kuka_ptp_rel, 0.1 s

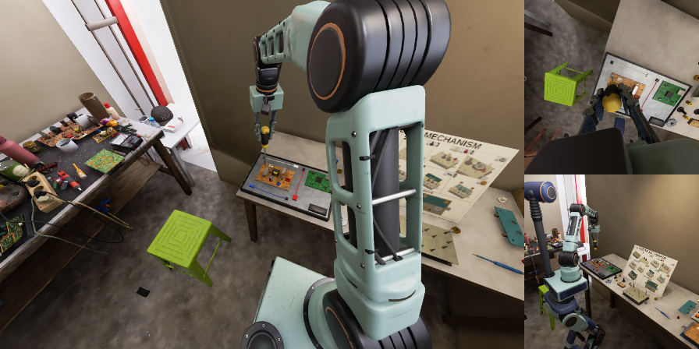R joints -39 33 -2 79 1 66 1, 485 349 1012, 3 2 -100, 58 -82 -1, 31. Torso joints 334. Base. Camera -12 162 1462, 56 22 -80, 37 -93 0

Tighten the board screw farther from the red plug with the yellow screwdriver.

PTP_REL {A1 0.61, A2 -0.11, A3 0.86, A4 0.24, A5 -0.20, A6 0.02, A7 -12.29}
GRIP(22.8)
SET_torso({t1 1.0})
